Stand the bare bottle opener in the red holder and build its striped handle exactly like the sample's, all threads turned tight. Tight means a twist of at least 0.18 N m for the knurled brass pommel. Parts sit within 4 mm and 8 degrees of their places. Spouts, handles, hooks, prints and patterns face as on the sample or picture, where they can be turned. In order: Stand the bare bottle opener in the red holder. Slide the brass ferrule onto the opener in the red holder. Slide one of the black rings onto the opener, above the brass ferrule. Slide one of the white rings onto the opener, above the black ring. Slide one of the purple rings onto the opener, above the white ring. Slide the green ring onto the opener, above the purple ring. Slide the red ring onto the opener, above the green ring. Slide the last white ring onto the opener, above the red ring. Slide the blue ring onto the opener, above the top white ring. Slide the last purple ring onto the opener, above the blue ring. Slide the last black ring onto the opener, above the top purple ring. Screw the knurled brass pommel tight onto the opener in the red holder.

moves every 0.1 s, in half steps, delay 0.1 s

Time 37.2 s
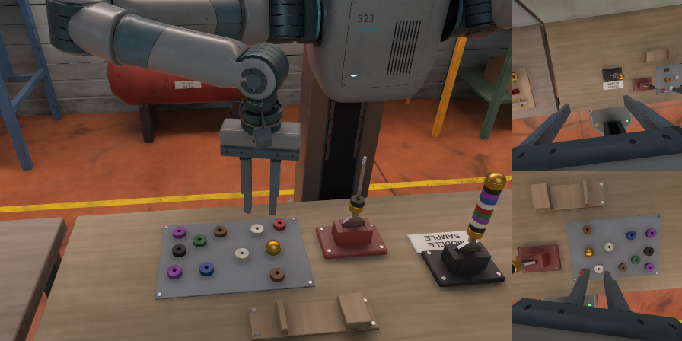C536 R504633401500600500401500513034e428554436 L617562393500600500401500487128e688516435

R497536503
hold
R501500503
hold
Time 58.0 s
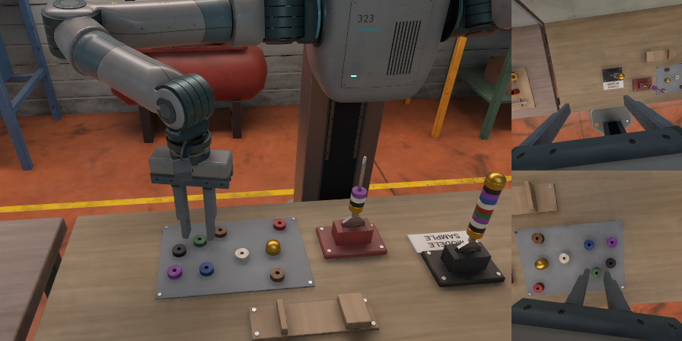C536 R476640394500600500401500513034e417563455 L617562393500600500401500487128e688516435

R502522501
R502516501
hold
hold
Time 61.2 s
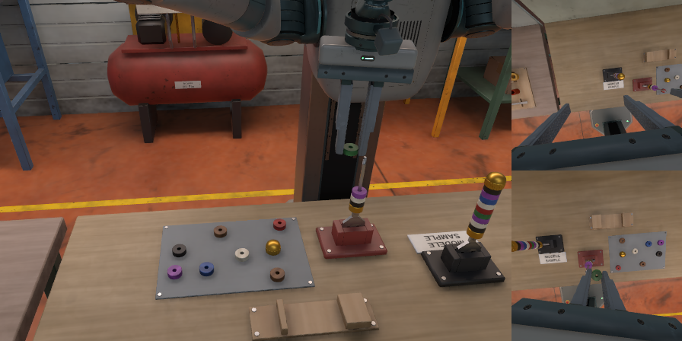C536 R542594395499600500401499513024e460527415 L617562393500600500401500487128e687516435

R514502502
hold
hold
hold
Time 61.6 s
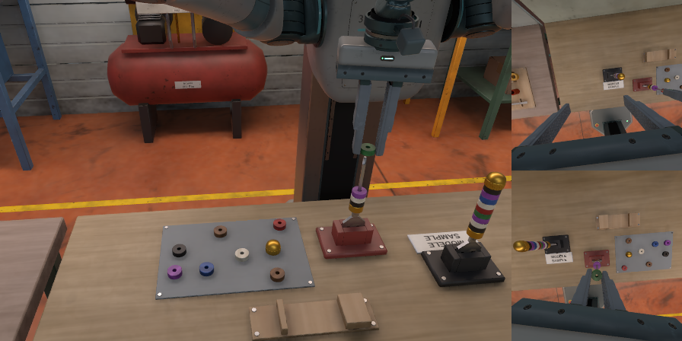C536 R547594395500600500401500513024e464526412 L617562393500600500401500487128e687516435

R501506503
R501514503
R499518502
R499516502
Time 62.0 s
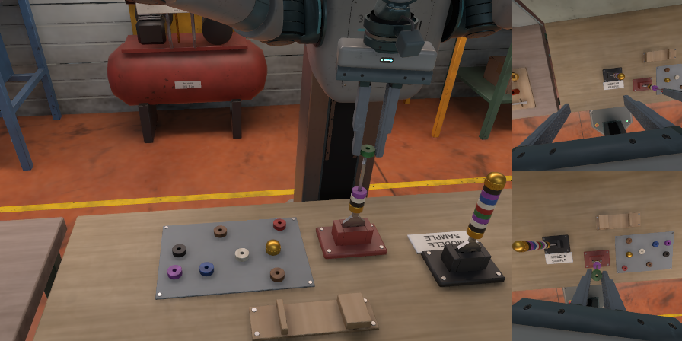C536 R547595395500600500401500513024e464527412 L617562393500600500401500487128e687516435

hold
R501506503
hold
hold
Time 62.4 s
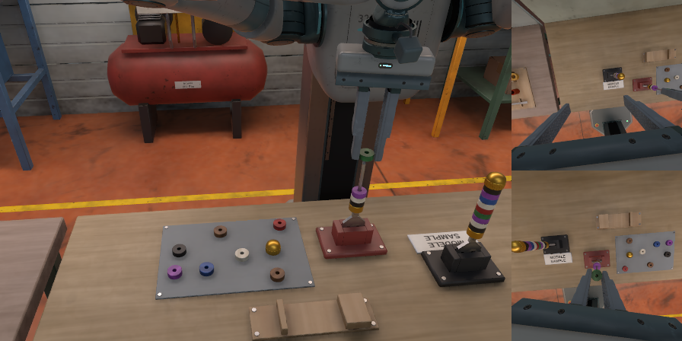C536 R547597395500600500401500513024e464528412 L617562393500600500401500487128e687516435

R501492503
R501480503
R501468503
R499462502e501482507
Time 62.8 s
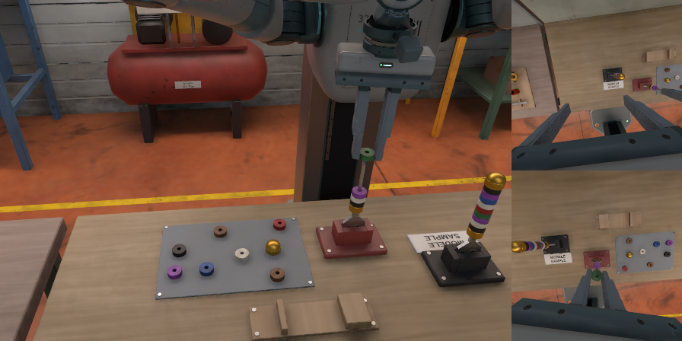C536 R547596395500600500401500513024e464528412 L617562393500600500401500487128e687516435

R499472502e502486505
Re501492503
hold
hold
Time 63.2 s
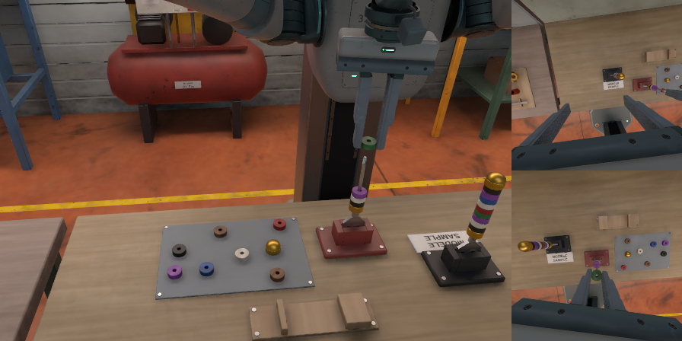C536 R547591395500600500401500513024e464525413 L617562393500600500401500487128e687516435

R501498503
R501502503
R500518504
R498534504
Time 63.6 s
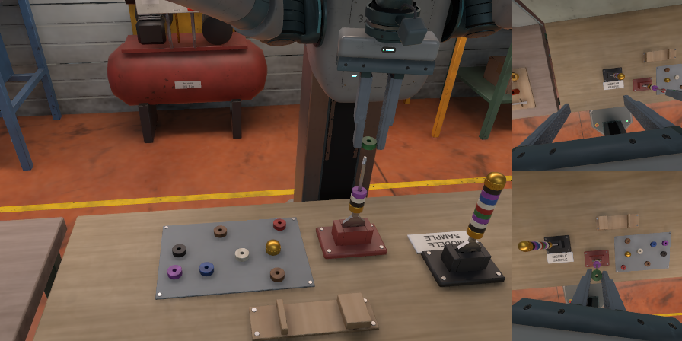C536 R547591395500600500401500513024e464525413 L617562393500600500401500487128e687516435

R498536504
R499528502
hold
hold
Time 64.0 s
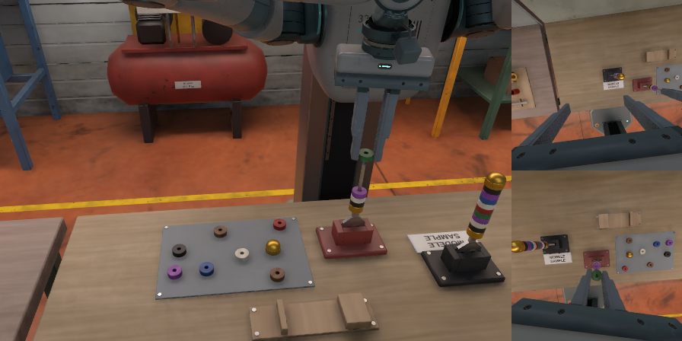C536 R547597395500600500401500513024e464528412 L617562393500600500401500487128e687516435

hold
hold
R499512502
R499530502
R501558503e501528487
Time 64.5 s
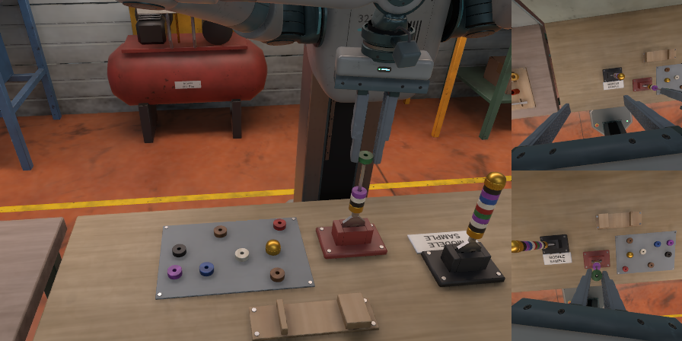C536 R547599395500600500401500513024e464529412 L617562393500600500401500487128e687516435

R501576503e501538483
R501572503e503536484
R499554502500500500510e501530487
R499530502
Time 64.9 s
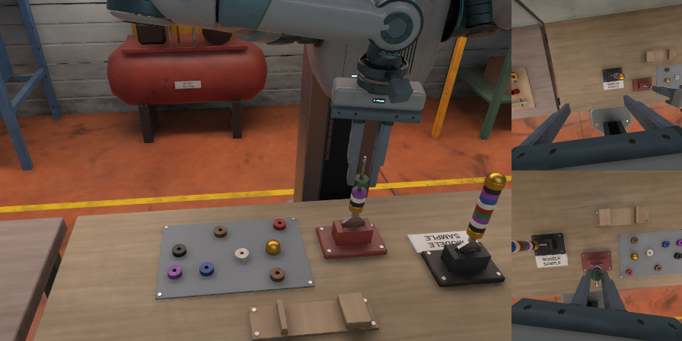C536 R547611395500600500401500513025e464534409 L617562393500600500401500487128e687516435

hold
R501502503
hold
hold
R502480501
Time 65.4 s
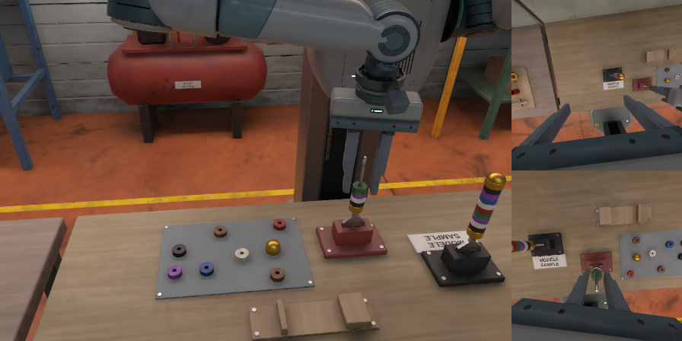C536 R547614395500600500401500513034e464536409 L617562393500600500401500487128e687516435

R501458503
R499420502
R499392502e499448522
R499368502e501436527
